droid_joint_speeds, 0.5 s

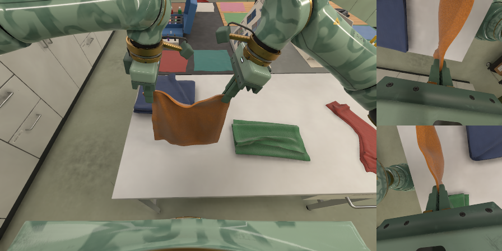R joints 76 37 -57 112 -131 120 -59, 422 -102 1121, 0 33 -94, 100 1 0, 3. L joints 104 26 -90 105 141 -125 33, 421 105 1122, 0 15 -99, -100 0 0, 3. Torso joints 389. Base. Head 0 55. Camera 122 0 1415, 57 0 -82, 0 -100 0

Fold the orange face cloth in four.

[0.00, 0.00, 0.00, 0.00, 0.00, 0.00, 0.00, 1.00, 0.00, 0.00, 0.00, 0.00, 0.00, 0.00, 0.00, 0.99, 0.000, 0.000, 0.000, 0.000, 0.00, 0.00]
